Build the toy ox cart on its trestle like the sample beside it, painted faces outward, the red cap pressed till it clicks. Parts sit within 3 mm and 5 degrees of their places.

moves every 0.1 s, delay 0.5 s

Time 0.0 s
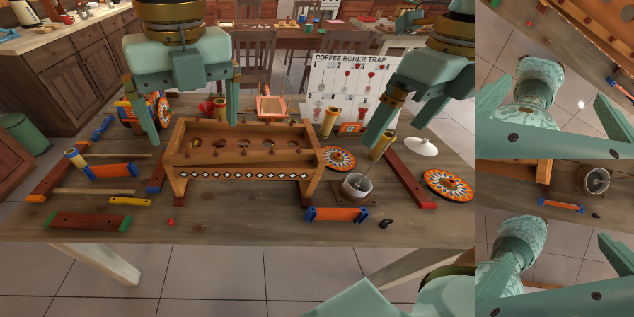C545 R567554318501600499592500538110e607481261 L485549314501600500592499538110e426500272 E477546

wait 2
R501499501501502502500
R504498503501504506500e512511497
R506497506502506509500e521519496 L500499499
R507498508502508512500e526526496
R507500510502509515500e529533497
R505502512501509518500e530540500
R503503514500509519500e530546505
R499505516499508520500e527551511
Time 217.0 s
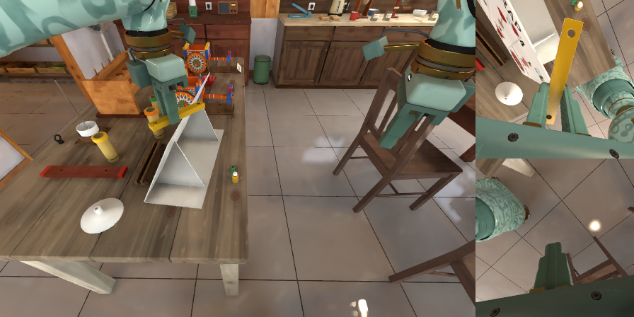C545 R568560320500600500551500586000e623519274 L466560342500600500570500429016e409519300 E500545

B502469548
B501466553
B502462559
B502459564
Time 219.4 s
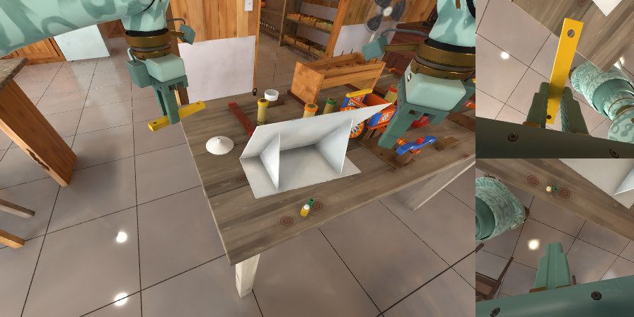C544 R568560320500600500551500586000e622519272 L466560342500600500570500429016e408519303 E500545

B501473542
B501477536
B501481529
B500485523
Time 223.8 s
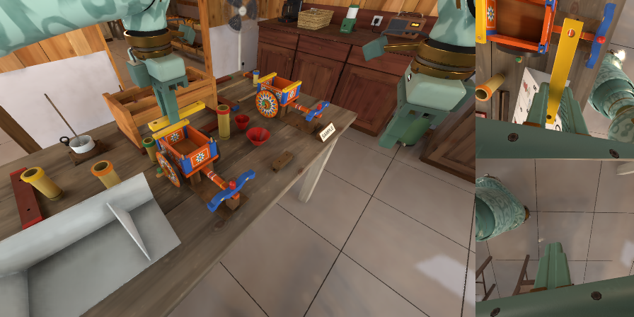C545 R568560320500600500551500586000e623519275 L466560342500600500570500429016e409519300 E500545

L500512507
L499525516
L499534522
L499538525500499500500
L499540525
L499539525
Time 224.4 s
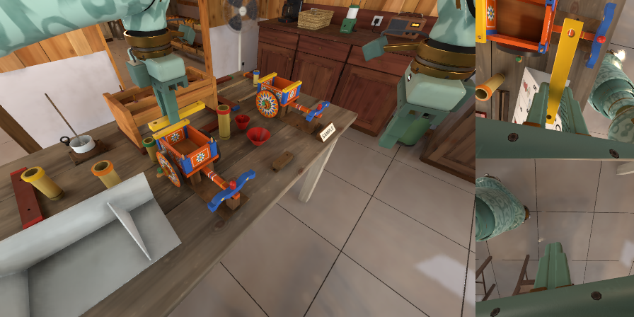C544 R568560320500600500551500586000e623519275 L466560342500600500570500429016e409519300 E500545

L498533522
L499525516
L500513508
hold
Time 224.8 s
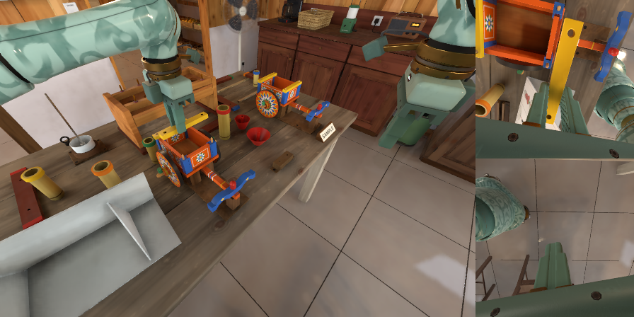C545 R568560320500600500551500586000e623519275 L466574351500600499571499429016e412529304 E500545

L500499500
hold
L501500499
L505504496
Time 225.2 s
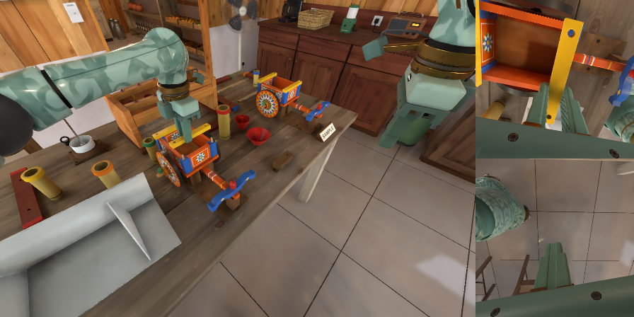C545 R568560320500600500551500586000e623519275 L466589361500600499571499429016e417539307 E500545

L509509493500499500500
L509510493500499499500
L506509495
L503507497
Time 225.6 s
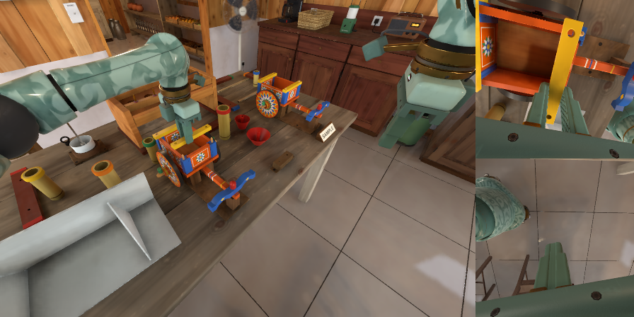C544 R568560320500600500551500586000e623519275 L466590362500600500571500429016e418540307 E500545

L501506499
L500507500
L500507500
L500508500
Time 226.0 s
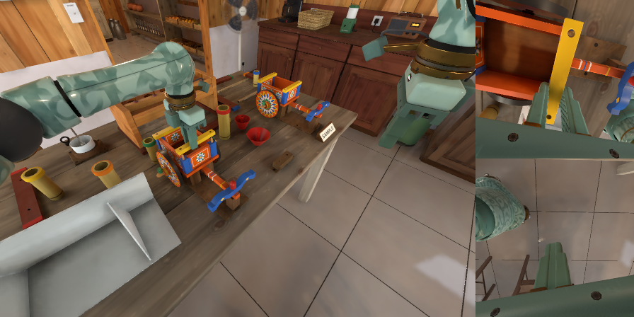C544 R568560320500600500551500586000e622519275 L469594359500600500571499430016e418541307 E500545

L500507499
L500504499
hold
hold
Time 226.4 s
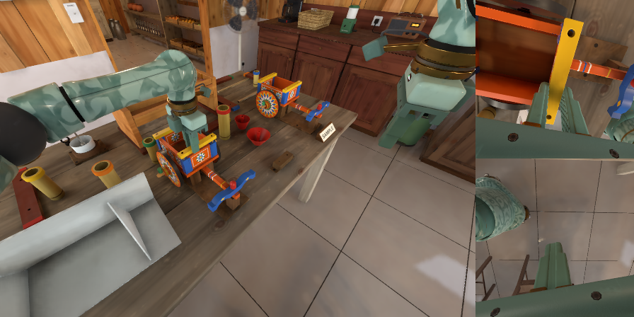C544 R568560320500600500551500586000e623519275 L469597359500600499571499430016e418543307 E500545

L500500500500500500513
hold
hold
L500499499
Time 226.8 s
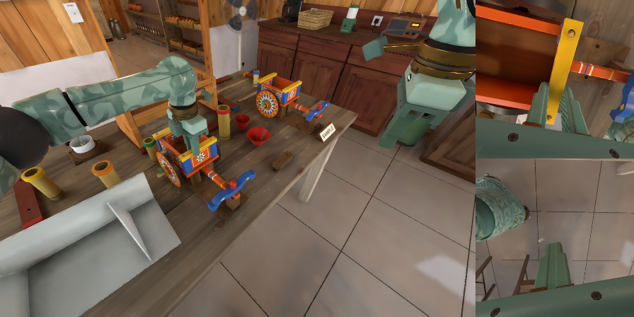C544 R568560320500600500551500586000e623519275 L469600359501600500571499430016e418545307 E500545

L500492499
L499481499
L499471500500500500530
L500464500
L501465499
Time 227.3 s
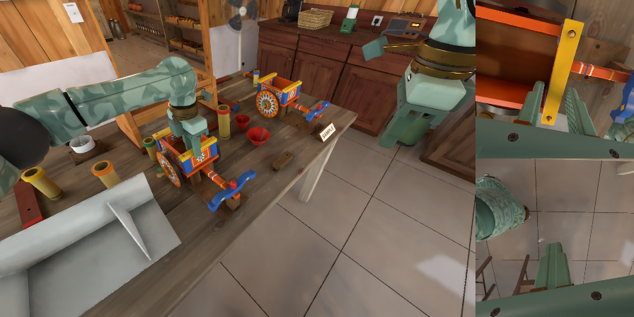C544 R568560320500600500551500586000e623519275 L469600359501600500571499430029e418545307 E500545

L500470499
L500480500
L500491500
hold
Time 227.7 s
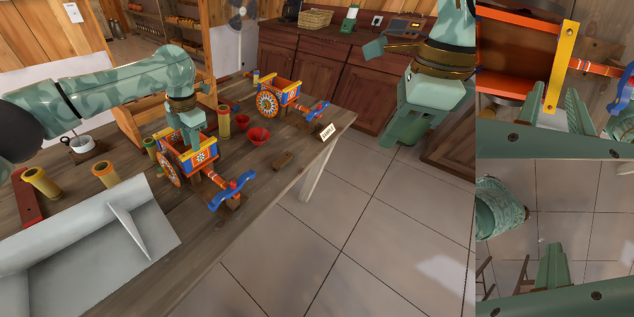C544 R568560320500600500551500586000e623519275 L469593359501600500571499430031e418541307 E500545

hold
R500499499500500500540
R500499499500500500540
R500500500500500500540
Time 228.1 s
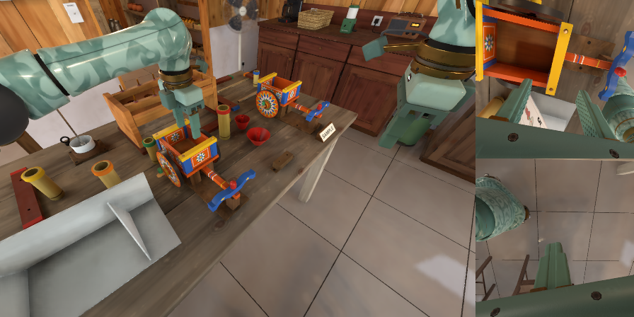C544 R568560320500600500551500586000e623519275 L469580359501600500571499430059e419533307 E500545

R500500500500500500520
hold
hold
hold
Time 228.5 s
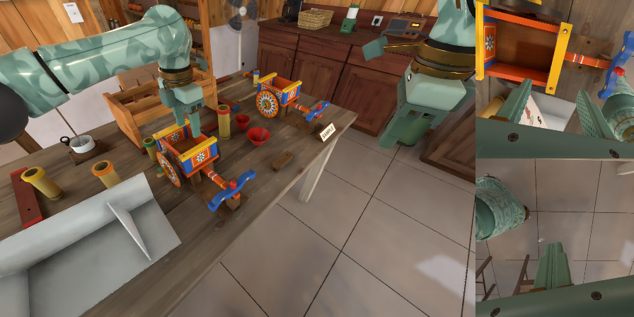C544 R568560320500600500551500586013e623519275 L469580359501600499571499430059e419533307 E500545

hold
hold
hold
hold
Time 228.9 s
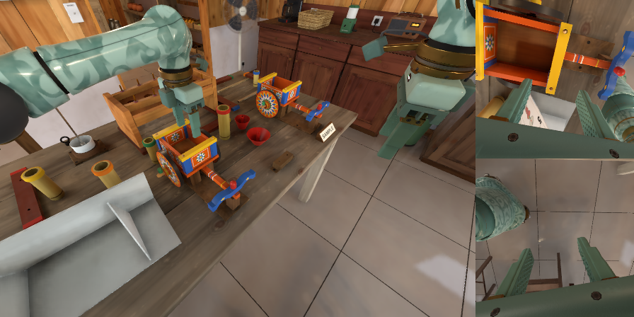C544 R568560320500600500551500586060e622519275 L469580359501600499571499430059e419533307 E500545

hold
hold
hold
hold
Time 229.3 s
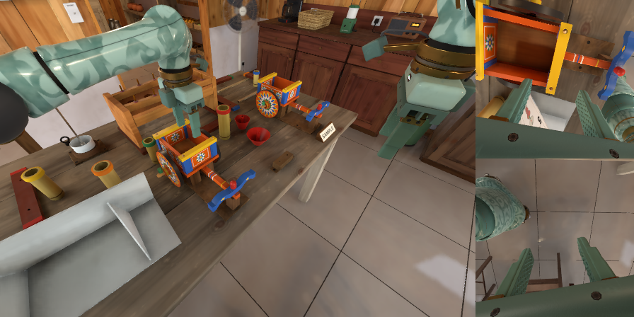C544 R568560320500600500551500586060e622519275 L469580359501600499571499430059e419533307 E500545

hold
hold
hold
hold
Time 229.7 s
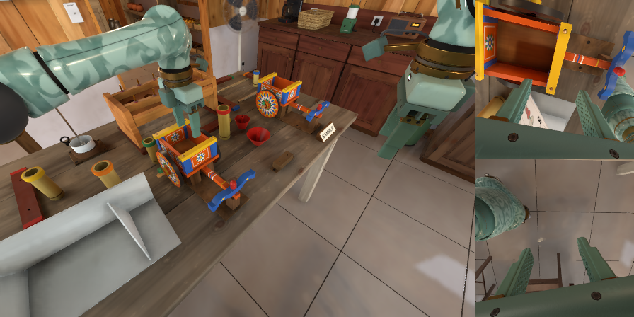C544 R568560320500600500551500586060e622519275 L469580359501600499571499430059e419533307 E500545

done
